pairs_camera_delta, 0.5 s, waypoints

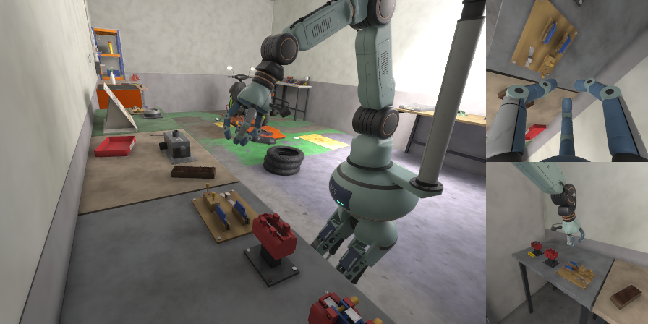R -17 -65 636, -44 89 13, -70 -25 -66, 31, tips 0 -26 147, 19 11 147, -19 11 147. Base. Camera 428, 4 -92 -38

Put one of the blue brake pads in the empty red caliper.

position x=+33 y=+41 z=-7 rotation rx=+16.7 ry=-22.8 rz=-18.9 grip=-17 thumb thumb_x=+0 thumb_y=+5 thumb_z=+0 index index_x=-1 index_y=+0 index_z=+0 middle middle_x=+1 middle_y=+0 middle_z=+0 | base forward=+0 left=+0 turn_left=+0.0
